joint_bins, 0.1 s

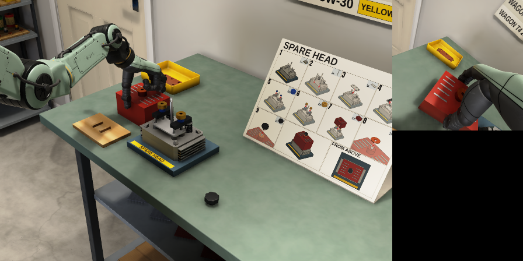R joints -16 41 51 -18 -59 30, 815 175 67, 0 0 -100, 99 -17 0, 94, tips 20 0 149, 31 113 150, 9 113 150, -13 49 74. Torso joints 752. Base. Camera -168 -759 785, 68 51 -53, 59 -80 0

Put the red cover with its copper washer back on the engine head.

128 127 138 130 119 125 176 128 128 128 128 128 128 127 127 127 128 128 127 128 128 128 128
